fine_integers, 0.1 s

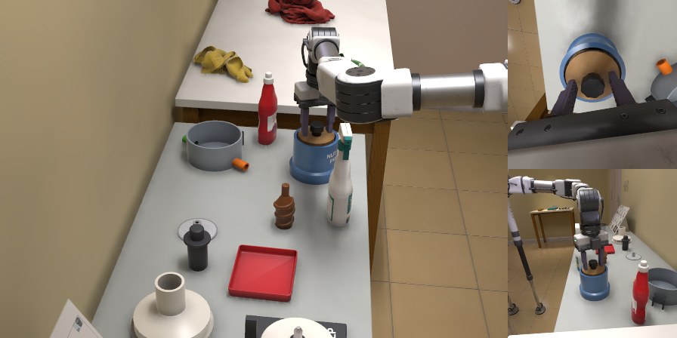R 714 -273 122, 0 1 -100, 87 49 1, 52. Base. Camera 514 1242 989, 19 -82 -54, -97 -24 1
71413,-27262,12163,-15916,-27057,-116,5185,0,0,0

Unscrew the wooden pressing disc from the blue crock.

71486,-27195,12169,-15900,-27064,-121,1185,-5,3,0
